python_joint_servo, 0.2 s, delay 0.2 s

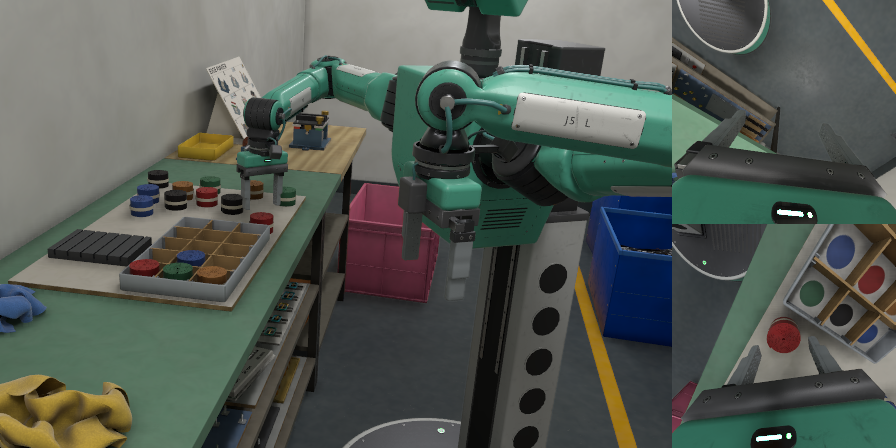R joints 100 85 -108 136 -96 83 -54, 373 -370 85, 1 0 -100, 96 27 1, 70. L joints 31 108 -16 126 112 -94 30, 357 466 268, 0 0 -100, 0 100 0, 110. Torso joints 572. Base. Camera 726 1153 594, -32 -89 -34, -95 32 5
right.servo_j([1.750, 1.476, -1.892, 2.376, -1.668, 1.455, -0.939])
right.gripper.move(0.070)
left.servo_j([0.547, 1.881, -0.274, 2.200, 1.959, -1.644, 0.519])
left.gripper.move(0.110)
torso.move(0.572)
base.move(0.000, 0.000, 0.000)

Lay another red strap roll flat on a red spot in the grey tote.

right.servo_j([1.748, 1.469, -1.893, 2.373, -1.668, 1.453, -0.935])
left.servo_j([0.548, 1.882, -0.274, 2.201, 1.960, -1.644, 0.519])
